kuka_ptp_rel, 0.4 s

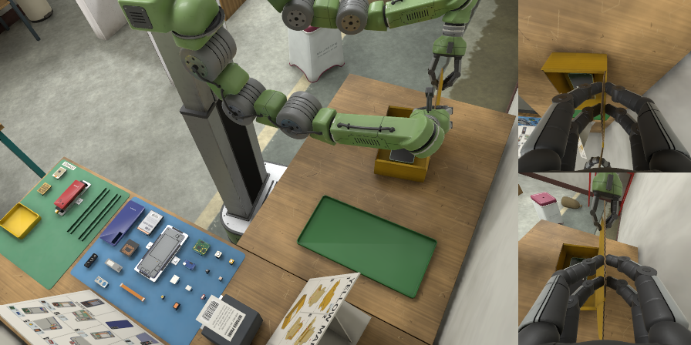R joints 9 28 53 25 102 -127 42, 655 -75 264, 9 81 -57, 98 5 22, 0, tips 18 -6 145, 18 7 146, -18 7 146, -18 -7 146. L joints 8 35 36 35 82 -136 -126, 656 152 168, 2 -50 -87, 100 4 0, 0, tips 18 5 147, 18 -8 146, -18 -7 147, -18 6 146. Torso joints 758. Base. Camera 636 -896 1128, -35 48 -80, 91 37 -17

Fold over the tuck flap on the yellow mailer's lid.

R: PTP_REL {A1 1.69, A2 -20.14, A3 4.10, A4 21.61, A5 -4.14, A6 14.04, A7 -23.13}
R: GRIP(0.5)
R: SET_thumb({thumb_x 0.1, thumb_y -0.9, thumb_z 1.3})
R: SET_middle({middle_x 0.0, middle_y 1.1, middle_z 1.2})
R: SET_ring({ring_x 0.0, ring_y 1.0, ring_z -0.1})
L: PTP_REL {A1 -0.02, A2 0.44, A3 -0.51, A4 -0.18, A5 -0.24, A6 0.29, A7 -0.28}
L: SET_thumb({thumb_x 0.1, thumb_y 0.5, thumb_z 1.3})
L: SET_index({index_x 1.0, index_y 1.0, index_z -1.0})
